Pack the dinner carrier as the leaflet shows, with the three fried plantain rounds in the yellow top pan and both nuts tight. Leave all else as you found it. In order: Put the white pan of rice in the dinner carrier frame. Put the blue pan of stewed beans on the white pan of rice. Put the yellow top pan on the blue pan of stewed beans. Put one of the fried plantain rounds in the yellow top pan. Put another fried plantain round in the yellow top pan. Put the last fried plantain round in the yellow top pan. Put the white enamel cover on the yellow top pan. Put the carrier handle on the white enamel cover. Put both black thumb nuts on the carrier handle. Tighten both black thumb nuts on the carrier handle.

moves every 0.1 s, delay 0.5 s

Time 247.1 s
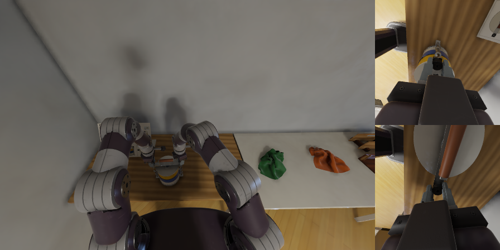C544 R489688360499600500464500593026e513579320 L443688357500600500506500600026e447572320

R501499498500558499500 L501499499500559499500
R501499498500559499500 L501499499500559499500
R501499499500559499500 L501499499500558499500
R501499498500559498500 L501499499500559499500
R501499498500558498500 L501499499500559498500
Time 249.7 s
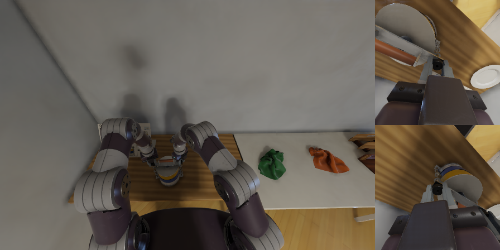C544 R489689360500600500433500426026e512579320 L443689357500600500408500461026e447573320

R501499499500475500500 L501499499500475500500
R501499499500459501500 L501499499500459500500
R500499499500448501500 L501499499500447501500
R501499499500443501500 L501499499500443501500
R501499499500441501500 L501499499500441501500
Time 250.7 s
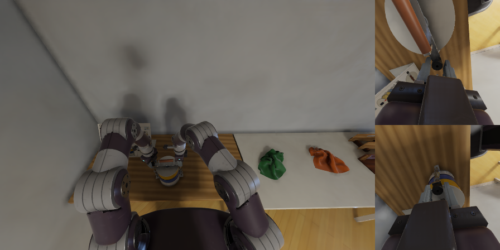C544 R489689360500600500504500400034e512579320 L443689357500600500462500407034e447573319

R501499498500441500500 L500499498499441501500
R501499499500442500500 L500499499499442501500
R500499499500442501500 L501499499500442501500
R501499499499441501500 L501499499500441501500
R501499499500441501500 L501499499500441500500
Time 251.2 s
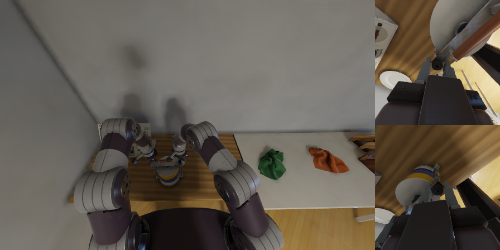C544 R489689360500600500591500458034e513579320 L443689357500600500565500424034e447573319

R501499499500441501500 L501499499500442501500
R501499499500442500500 L501499499500442501500
R501499499500442500500 L501499499501441501500
R501499499500441501500 L501498499501441501500
R501499499500442501500 L501498499500442501500
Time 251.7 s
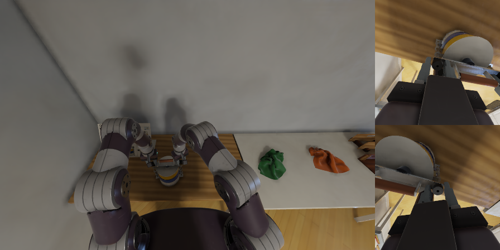C544 R489689360500600500579500562034e513579320 L443689356500600499597500523034e447573320

R501499499500442501500 L501499499500441500500
R500499499500441501500 L501500499500442500500
R501499499500441501500 L501499499500442501500
R501499499500442501500 L501499499500441501500
R501499499500444500500 L501499499500443501500
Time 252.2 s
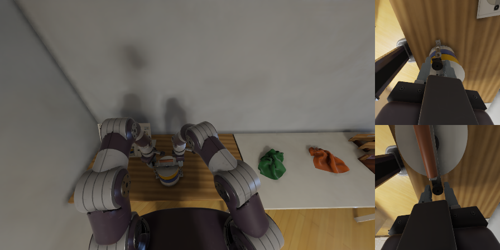C544 R489689360500600500481500598034e513579320 L443689356500600500524500597034e447572320

R501499499500453500500 L501499498500454501500
R501499498500466501466 L501499499500467501466
R501499498500482501500 L501499499500482500500
L501499499500494500500
hold
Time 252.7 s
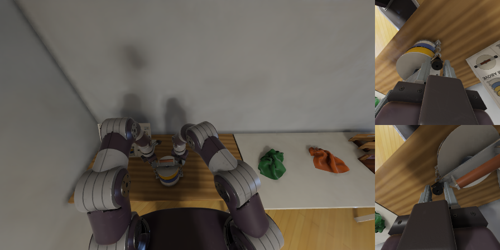C544 R489689360500600500404500529034e513579320 L443689357500600500425500566034e447573320

R501500499500502500500 L501499499500502500500
R501500499500512500500 L501499499500512500500
R501500499500525500500 L501499499500525500500
R501500499500541499500 L501499499500541499500
R501500499500553499500 L501499499500553499500
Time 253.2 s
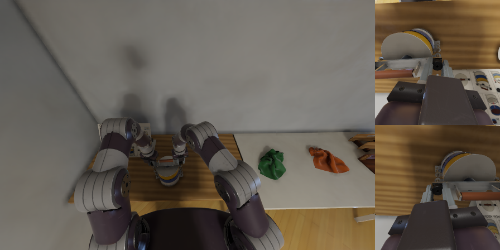C544 R489689360500600500403500476026e513579320 L443689356500600500402500519025e447573320

R501500499500558499500 L501499499500557499500
R501500499500558499500 L501499499500558498500
R501500499500558498500 L501499499500559498500
R501500499500558498500 L501499499500558499500
R502500499500559498500 L501499499500558499500
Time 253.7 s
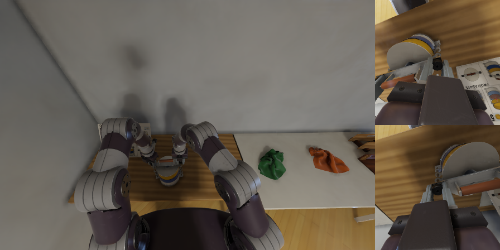C544 R489689360500600500401500512026e513579320 L443689357500600500415500552025e447573320

R502500499499559499500 L501499499499559499500
R502500499499559499500 L501499498499559499500
R502500498500559499500 L501499498500559499500
R502500498500559499500 L501499498500559499500
R502500498499558499500 L501499498499558499500
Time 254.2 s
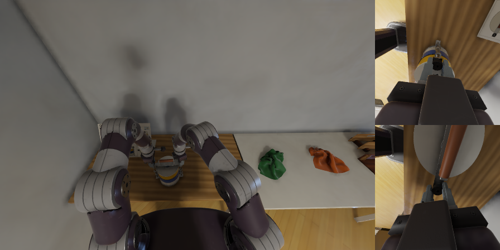C544 R489689360499600501464499593026e513579320 L443689357500600500506500600025e447573320

R501500498500558499500 L501499498499559499500
R501500498500558499500 L501499498500559499500
R501500498500559499500 L501499498500559499500
R501500498500559498500 L501499498500559499500
R501500498500559498500 L500499498499558499500
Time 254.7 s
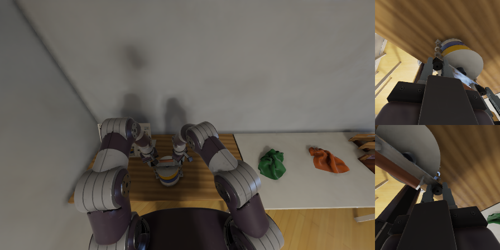C544 R489689360499600501567500574026e513579319 L443689356500600500592500540025e447572319

R501499498500559499500 L500499498499558499500
R501499498500559499500 L500499498499559499500
R501499498500558499500 L500499498499559499500
R501499498500558499500 L500499499499558499500
R500499498499559498500 L500499499499559499500
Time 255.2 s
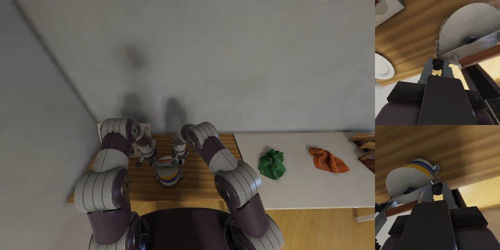C544 R489689360499600500597501475026e513579319 L443689356499600501577501437025e447572319

R500499498499559498500 L500499499499559499500
R500499499500557499500 L500499499499557499500
R500499499500546500500 L500499499500546499500
R500499499500534500500 L500499499500533499500
R500499499500518500500 L500499499500518500500
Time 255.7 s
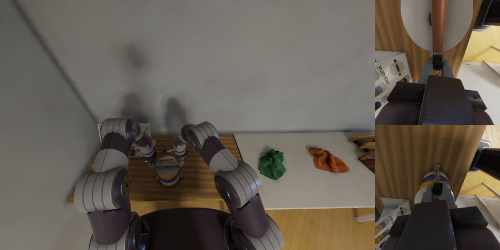C544 R489689360499600501522501403026e513579319 L443689356500600501480501402025e447572320

R500499499500506500500
hold
L500499499500500500500
hold
R501499499500500500510 L500499499500500500510
